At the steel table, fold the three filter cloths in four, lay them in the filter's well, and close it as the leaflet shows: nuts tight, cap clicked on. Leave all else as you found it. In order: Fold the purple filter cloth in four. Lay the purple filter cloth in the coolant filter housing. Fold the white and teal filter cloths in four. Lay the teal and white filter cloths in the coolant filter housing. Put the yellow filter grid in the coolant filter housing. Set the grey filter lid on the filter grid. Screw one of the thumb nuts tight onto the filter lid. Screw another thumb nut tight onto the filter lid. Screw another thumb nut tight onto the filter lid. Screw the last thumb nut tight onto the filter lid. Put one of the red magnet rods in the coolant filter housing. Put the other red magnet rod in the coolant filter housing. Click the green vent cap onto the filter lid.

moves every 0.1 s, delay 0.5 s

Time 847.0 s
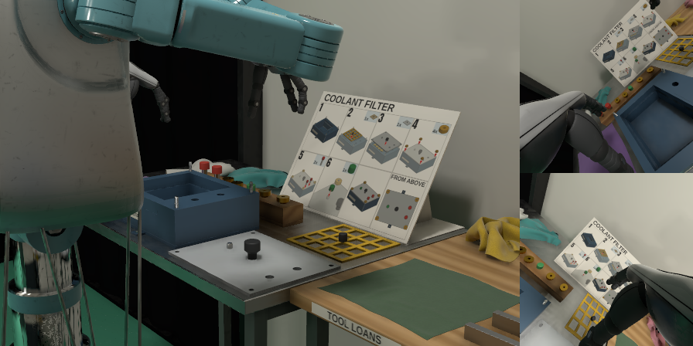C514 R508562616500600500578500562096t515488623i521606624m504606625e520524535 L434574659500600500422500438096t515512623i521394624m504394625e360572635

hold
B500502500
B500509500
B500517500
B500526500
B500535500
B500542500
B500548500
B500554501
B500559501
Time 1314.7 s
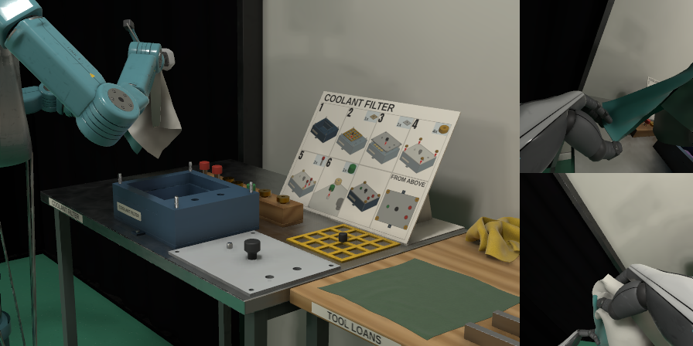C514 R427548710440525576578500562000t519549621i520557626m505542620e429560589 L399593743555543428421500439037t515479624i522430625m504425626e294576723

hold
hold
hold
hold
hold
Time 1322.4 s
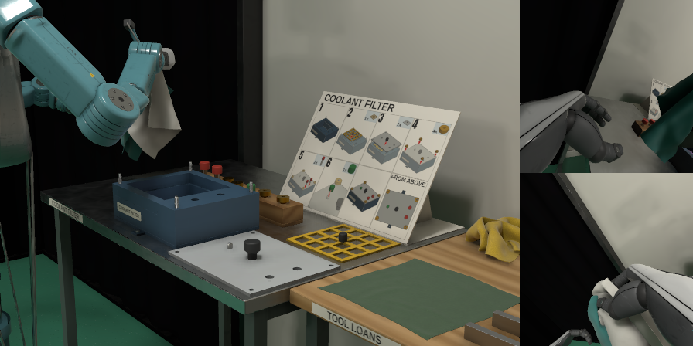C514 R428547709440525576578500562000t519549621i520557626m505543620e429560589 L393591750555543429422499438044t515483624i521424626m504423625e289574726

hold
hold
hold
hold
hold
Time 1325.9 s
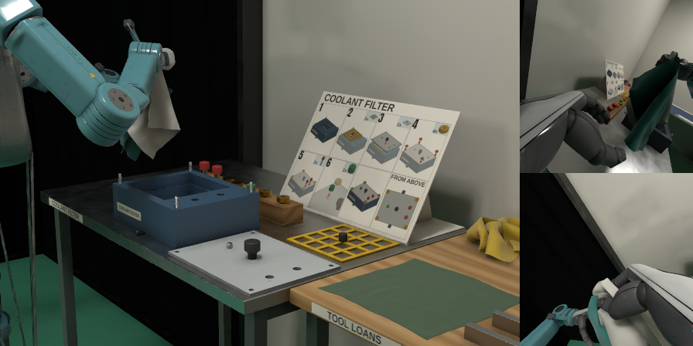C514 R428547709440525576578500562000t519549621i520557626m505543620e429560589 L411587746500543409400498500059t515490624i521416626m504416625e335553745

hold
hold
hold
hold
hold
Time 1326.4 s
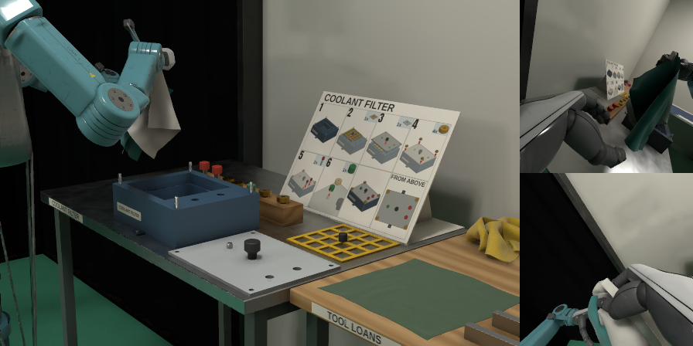C514 R428547709440525576578500562000t519549621i520557626m505543620e429560589 L411587746500543409400498500059t515490624i521416626m504416625e335552745

hold
L502503492498500503500t500499500m500501500
L503505484495499506500i500502500m500502500
L504506480495499508500t500495500
L505505480495500508500t500498500
L505505480495500507500t500496500i500502500
L504505481495499507500t500493500i500505500m500503500
L502505484t500499500i500501500m500501500
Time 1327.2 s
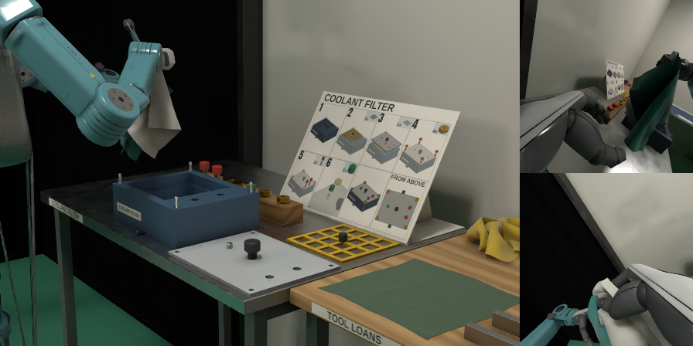C514 R428547709440525576578500562000t519549621i520557626m505543620e429560589 L411588745499541409400497500059t515490624i521416626m504416625e336553744

L500505486t500495500i500503500m500503500
L499504487t500503500i500499500m500501500
L499504487t500502500m500502500
L499504487
L499504488
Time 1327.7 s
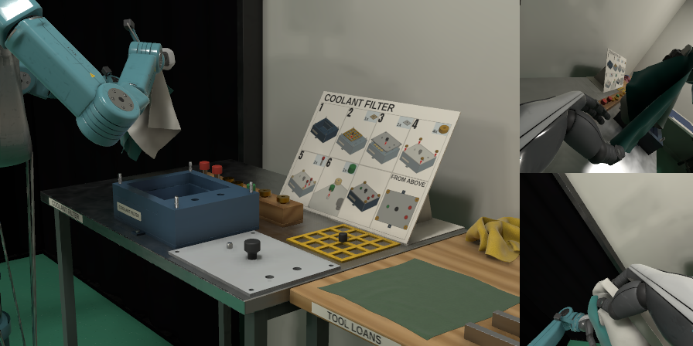C514 R428547709440525576578500562000t519549621i520557626m505543620e429560589 L414590734495532405401483499052t515485624i521419626m504418625e335557740

L499503492
hold
Li500501500
hold
Lt500497500i500503500m500503500
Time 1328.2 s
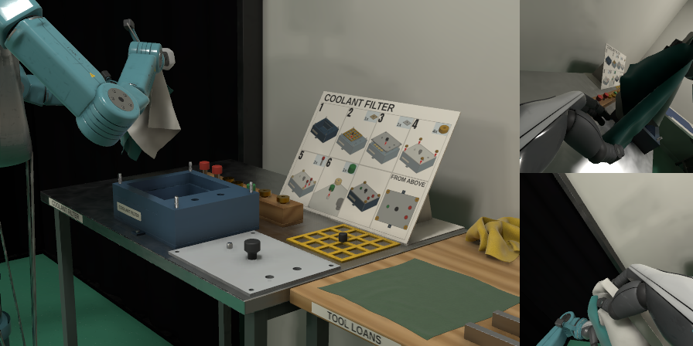C514 R428547709440525576578500562000t519549621i520557626m505543620e429560589 L413592727495532405402482499049t515485624i521420626m504420625e332562736

Lm500501500
Lt500491499i500505499m500503499
Lt500498500i500502500m500501500
Lt500494499i500505499m500503499
Lt500502500i500499500m500500501
Lt500495500i500503500m500501500
Lt500502501i500500501m500501501
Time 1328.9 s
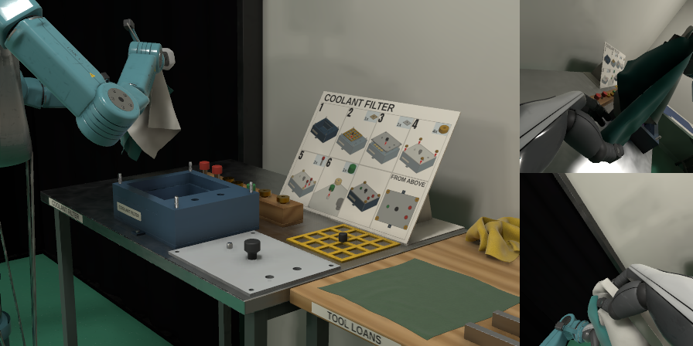C514 R428547709440525576578500562000t519549621i520557626m505543620e429560589 L413593725495531405402482499046t515484624i521422626m504422625e331564735

Lt500498500i500502500m500501500
Lt500493499i500506499m500504500
Lt500499500i500502500m500504500
Lt500495499i500504499m500502499
Lt500501501i500500501m500502500
hold
Lt500495499i500503500m500503500
Lt500499500i500501500m500503500
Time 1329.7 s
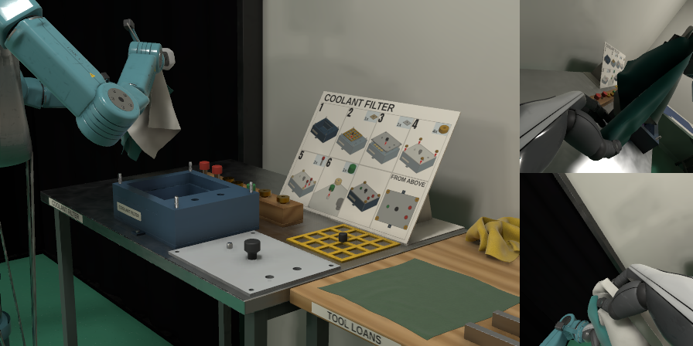C514 R428547709440525576578500562000t519549621i520557626m505543620e429560589 L413593725495531405402482499032t515475624i521430625m504426625e331564735

Lt500495499i500504499m500501500
Lt500501500i500502500m500501500
Lt500499500i500501500
Lt500494499i500504499m500503499
Lt500502500i500499500m500501500
Lt500496499i500504499m500502500
Lt501492498i500507499m500503500
Lt501486496i500510497m500505498
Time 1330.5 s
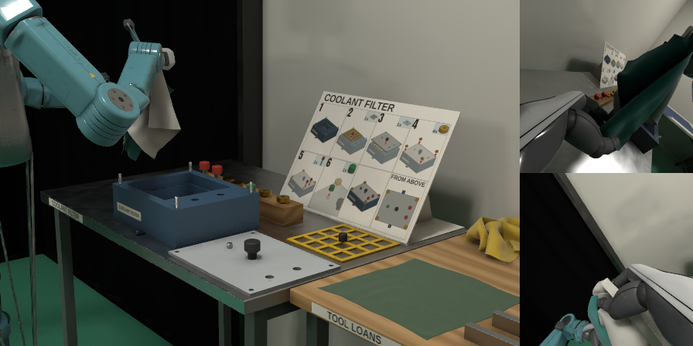C514 R428547709440525576578500562000t519549621i520557626m505543620e429560589 L413593725495531405402482499024t515472624i521434625m504431625e331564735

Lt501488497i500508498m500504499
Lt501492498i500505499m500504499
L500500499i500503500
Lt500495499i500504499m500503500
Lt500494499i499506499m500503500
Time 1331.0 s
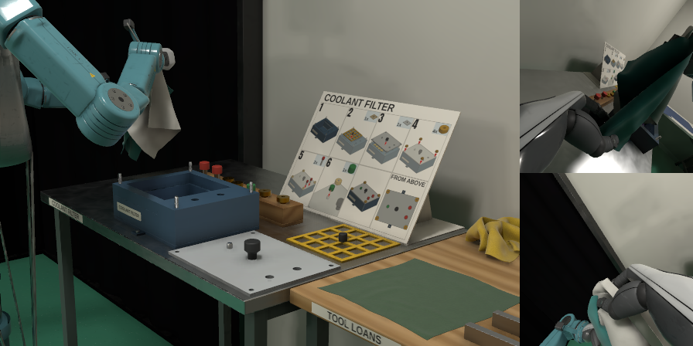C514 R428547709440525576578500562000t519549621i520557626m505543620e429560589 L413593725495531405402482499013t516465622i521440624m504435625e331564735

Lt500494498
Lt500493498i499507498m500503500
Lt501492497i500508497m500503499
hold
Lt501491497m501503499
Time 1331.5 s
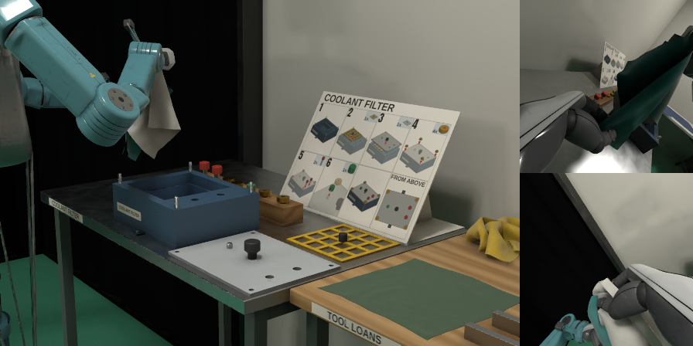C514 R428547709440525576578500562000t519549621i520557626m505543620e429560589 L413593724495531405402482499001t516458621i521444623m504440624e331564735

hold
hold
Lm500503499
Li499508497
hold
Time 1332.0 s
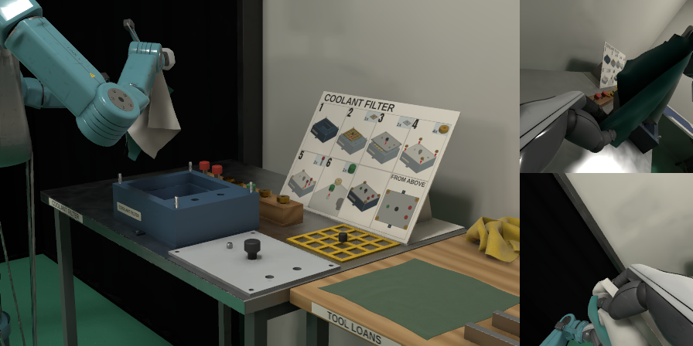C514 R428547709440525576578500562000t519549621i520557626m505543620e429560589 L413593724495531405402482499000t516458622i521445624m504442624e331564735

Lt501491497m500503499
Li500509497
hold
Lm500503499
Lt501490496m500504499
hold
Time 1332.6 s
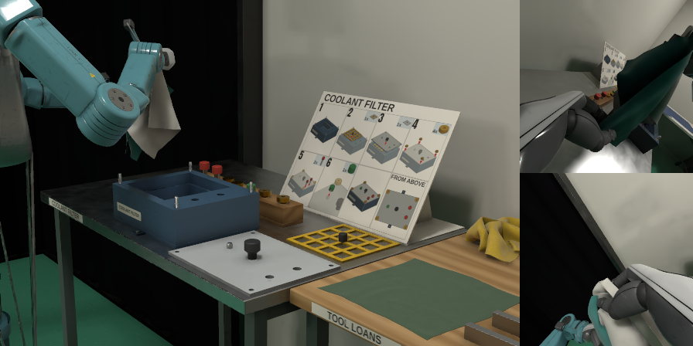C514 R428547709440525576578500562000t519549621i520557626m505543620e429560589 L413593724495531405402482499000t516458622i521444624m504442624e331564735

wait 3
R499501497498500498500 L495498502505499501500
R499502494495500496500 L490495504509497502500
R498502492494500495500 L487493506512495503500
R498501492494500495500 L487493506512495503500
R498503493494500496500 L487492507511496502500
R498504493494500496500 L487492507511496502500
R498504493493500495500 L486490507512496502500
R498502492493500495500 L486489506512496502500
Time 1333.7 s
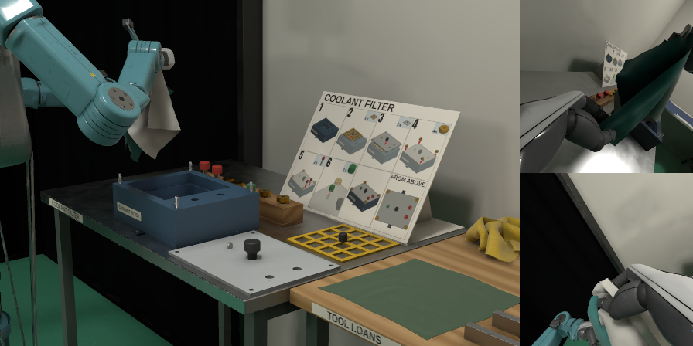C514 R428548708440529575578500562000t519549621i520557626m505543620e430559588 L411592725496538407402481496000t516458622i521445625m504443624e327565736

R498502492494500495500 L487488506511496502500
R498502493494500495500 L488488506511496503500
R499503493494500495500 L488486506512496503500
R498502493494500496500 L488485506512496502500
R498502492494500496500 L488484506511496502500
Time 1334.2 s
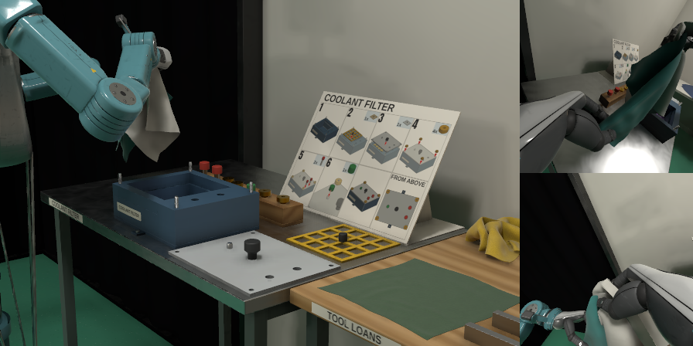C514 R427550704443540572578500562000t520549621i520557626m505543620e432557586 L405589729501555417404478484000t516458622i521445625m504443624e314567739

R498502493494500495500 L488484505511496503500
R498502493493499495500 L490483504512496503500
R498502493493499495500 L491482503512495502500
R498503493494500495500 L491481502512495502500
R498503493494500495500 L492481501511496503500
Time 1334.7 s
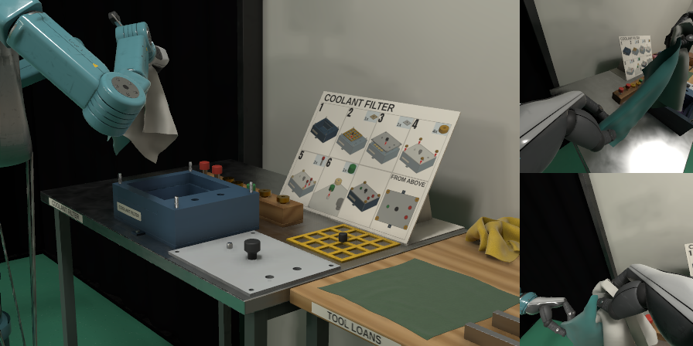C514 R426552700448554566579500562000t520549621i520557626m505542620e434554585 L398582733505574433407479471000t516458622i521445625m504443624e305564744

R498502493494500496500 L493482500511496503500
R498502493494500496500 L494482499512496502500i499509496
R498502493494500495500 L494482498512496502500
R498502493493500495500 L495482497512496503500
R498502493493500495500 L496482495512496503500
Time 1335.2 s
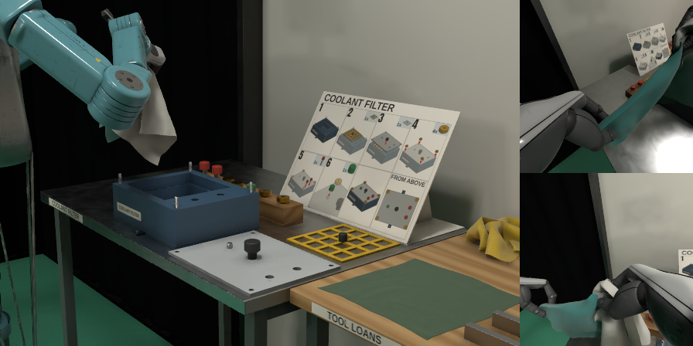C514 R425553696453566559578500562000t520549621i520557626m505542620e436551585 L392573736506587451411483458000t516458622i521445625m504443624e302560748

R498502493494500496500 L497483495512496503500e518485510
R498503493494500496500 L497484494511496502500e517479513
R498502493494500495500 L497484494511496502500e518477513
R498502493494500495500 L498485493512496503500e523478510
R498503493494500496500 L499487493511496503500e524481505
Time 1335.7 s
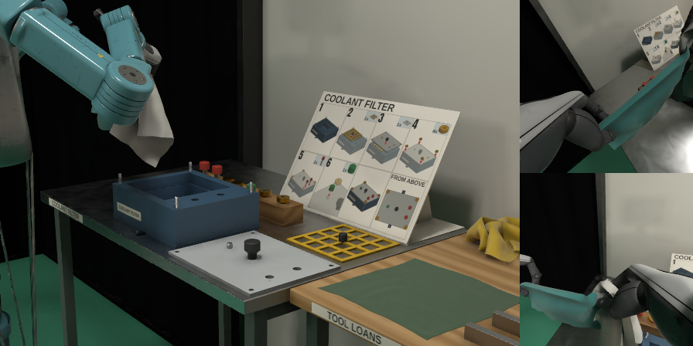C514 R424555692459575552578500562000t520549621i520557626m505543620e438549586 L389565736505595469415488449000t516458622i521445624m504443624e306556752

R499502496496500497500 L500492495507497501500e516489502
hold
hold
hold
hold
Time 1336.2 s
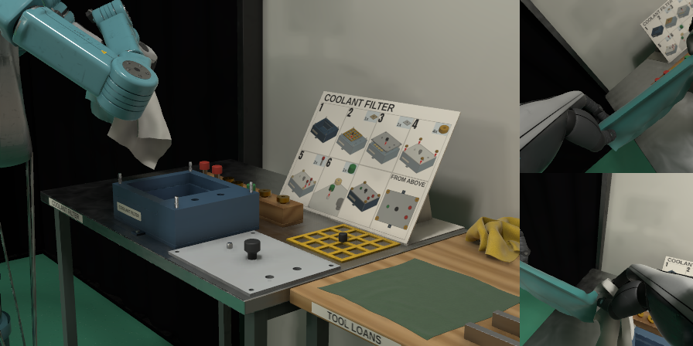C514 R423556688466584543579500562000t520549621i520557626m505543620e440547588 L387556734502600491420496441000t516458622i521445624m504443625e316546758

hold
hold
hold
hold
hold
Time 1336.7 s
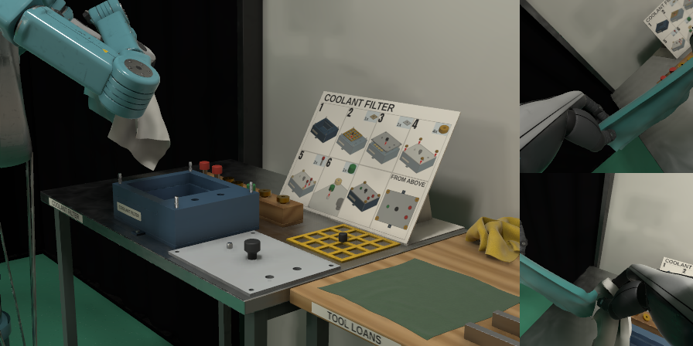C514 R423557686469587539579500562000t519549621i520558627m505543620e440547589 L387554732501600500422500438000t516458622i521445624m504443625e320543759

hold
hold
hold
hold
hold
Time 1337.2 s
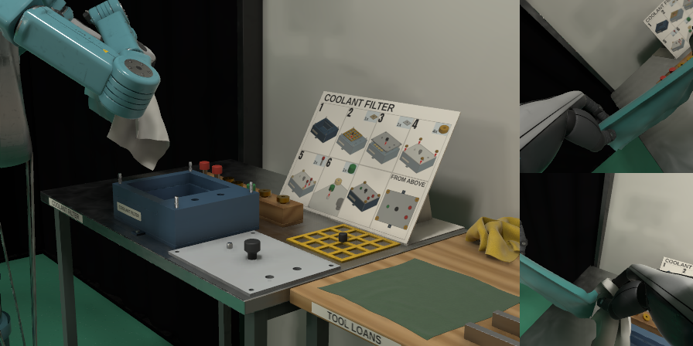C514 R423557686469587539579500562000t519549621i520558627m505543620e440547589 L387554732501600500422500438000t516458622i521445624m504443625e320543759

hold
hold
hold
hold
hold
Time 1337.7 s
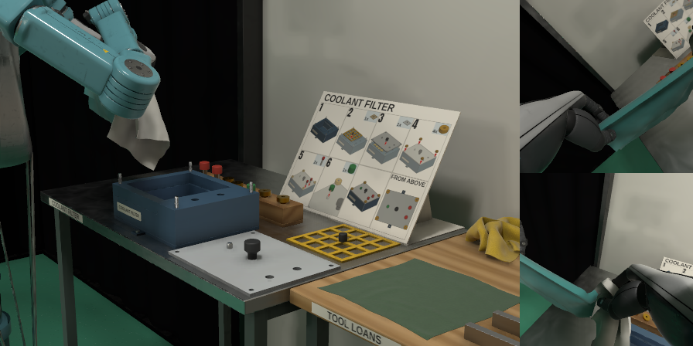C514 R423557686469587539579500562000t519549621i520558627m505543620e440547589 L387554732501600500422500438000t516458622i521445624m504443625e320543759

hold
R507507505 L507510506500500501500e494495504
R513515511 L514521512e489489509
R516519515 L517525516e488490509
R516519515 L516525516e491498504
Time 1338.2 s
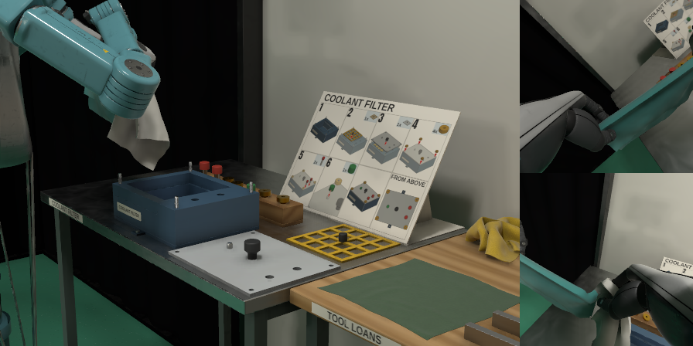C514 R423557686469587539579500562000t519549621i520558627m505543620e440547589 L387554732501600500422500438000t516458622i521445624m504443625e320543759

R515518514 L516525515
R515517514 L517526514
R515517515 L517525515
R515518515e499502508 L517525515
R515518514 L517525515e501511493
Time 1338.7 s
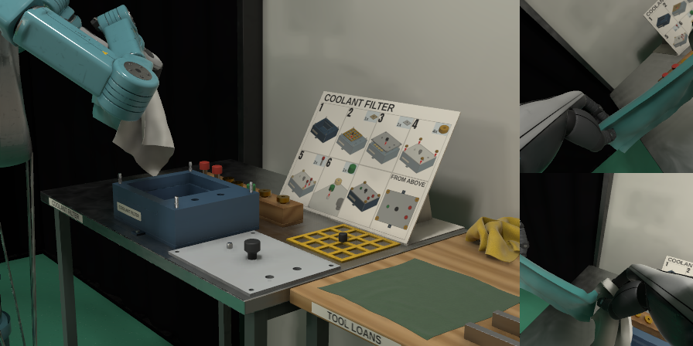C514 R427562690469587539578500562000t519549621i520558627m505543621e439548589 L392561736499600500422499438000t516458622i521445624m504443625e317540761

R514517513 L515525513
R507521506 L508526506
R500523499 L501526499
R496524495 L496525495
R495524494 L495525495
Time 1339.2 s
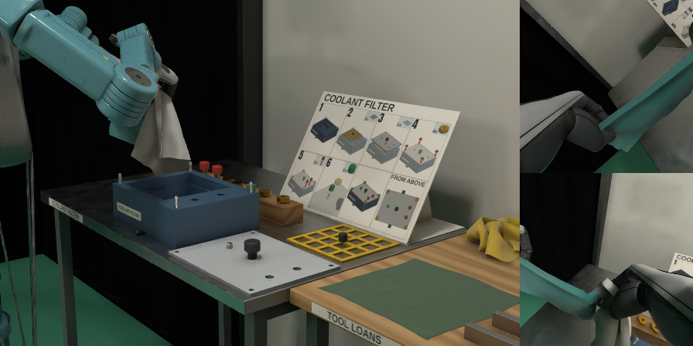C514 R435571698469587539578500562000t519549621i520558627m505543621e438551594 L399572744499600500422499438000t516458622i521445624m504443625e317543760

R495525495 L496525496
R496525496 L496526496500500499500
R496525495 L495526495
R495524494 L495525495
R493521493 L494520493
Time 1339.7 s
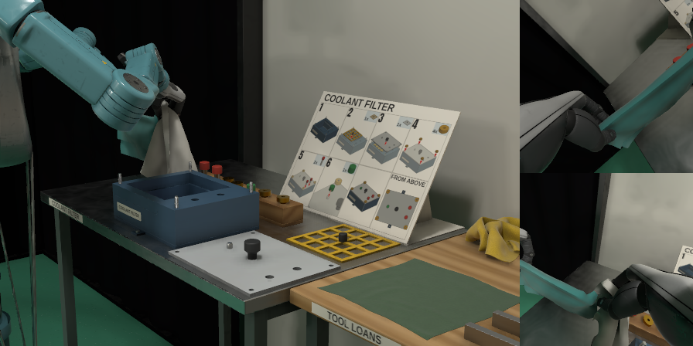C514 R438583701469587539578500562000t520549621i520558627m505543621e435554594 L404587747500600500422499438000t516458622i521445624m504443625e316549756

R492516492 L492517491501500499500
R490514491 L490515491502500498500
R490515491 L490515491e491505498
R491515491 L490515491501500499500
R491515491 L490515491501500499500
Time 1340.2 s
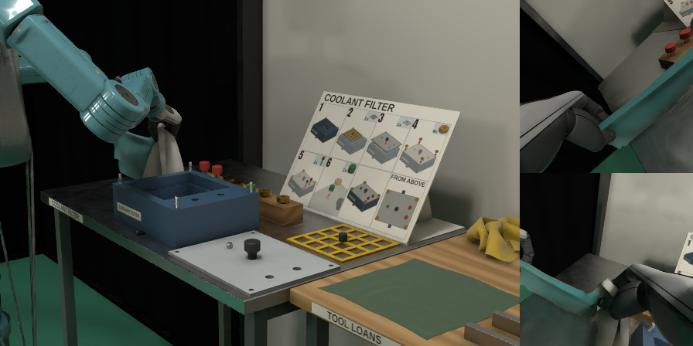C514 R436597698469587539578500562000t520549621i520558627m505543621e431559590 L401601744500600500422500438000t516458622i521445624m504443625e312555753

R490515491 L490515491501500499500
R490513492e495502493 L490513491501500499500
R494508495 L494508494
hold
hold
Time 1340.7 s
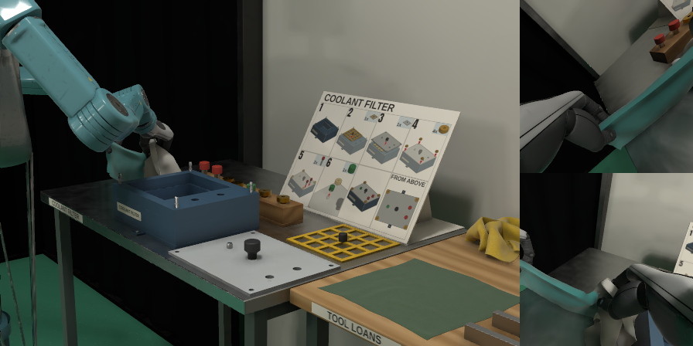C514 R431605693469587539578500562000t520549621i520558627m505543621e426562586 L397609740502600502422503438000t516458622i521445624m504443625e307558750

hold
L500500501
hold
hold
L500500500
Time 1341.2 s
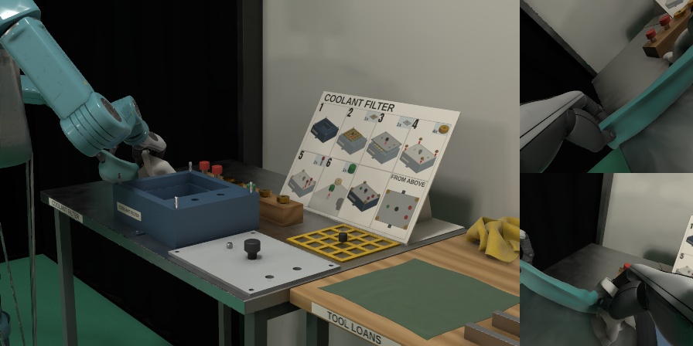C514 R427610690469587539579500562000t520549621i520558627m505543621e424563583 L393615736504600503422505438000t516458622i521445624m504443625e304561748

R499502499 L498501499500500499500
R495505496 L495504497501500498500
R491508493 L493507495502500498500
R490508491 L492508494502500498500
R491509491 L491508494502500497500
R491509491 L491508494502500497500
R490509491 L491508494502500498500
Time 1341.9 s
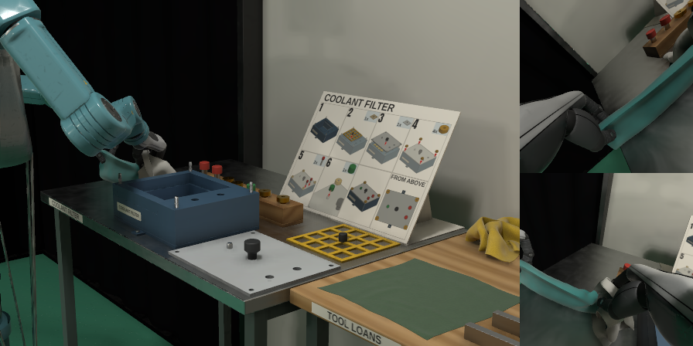C514 R427610690469587539579500562000t520549621i520558627m505543621e424563582 L393615736504600503422505438000t516458622i521445624m504443625e304561748

R489509490 L492507494502500498500
R489509490 L492507494502500497500
R489508490 L492507493502500497500
R489508490 L492506493502500498500
R489508490 L492506493502500498500
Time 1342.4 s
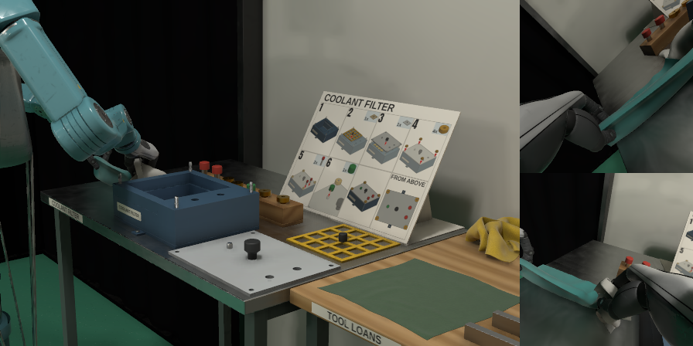C514 R422615686469587539579500562000t520549621i520558627m505543621e420565579 L389619733509599507422511438000t516458622i521445624m504443625e299563746

R489507491 L492506493502500497500
R489506491 L492505493
R490505491 L492504494501500498500e495500498
R490505492 L492503494502500497500
R490505492 L492503494502500497500
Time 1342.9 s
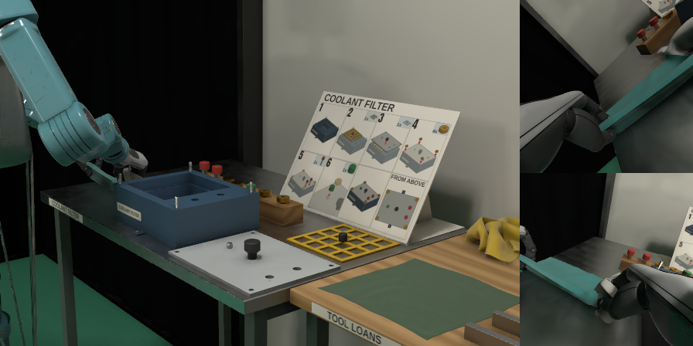C514 R417619680469587539579500562000t520549621i520558627m505543621e415566574 L385622730513599510423517439000t516458622i521445624m504443625e295565743

R489505491 L492504494502500498500
R492504492 L494503495502500498500
R496502496 L497502497
hold
hold
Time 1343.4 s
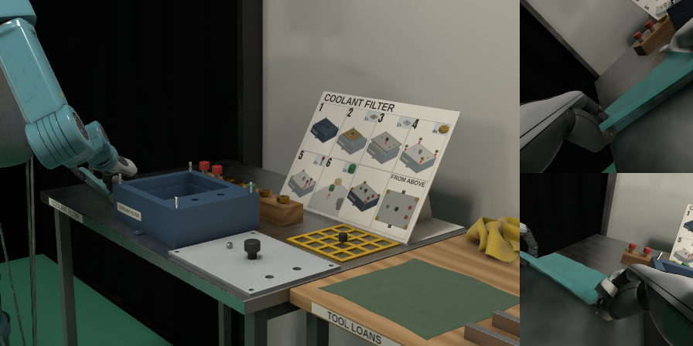C514 R411623676469587539579500562000t520549621i520558627m505543621e410567570 L381625726518597513423522440000t516458622i521445624m504443625e291566741

hold
hold
L499500500
Rt499517491i499478490m500502500 Lt501491497i499508497
Rt497501499i500490496m499510503 Lt501495498i499505498m500502499
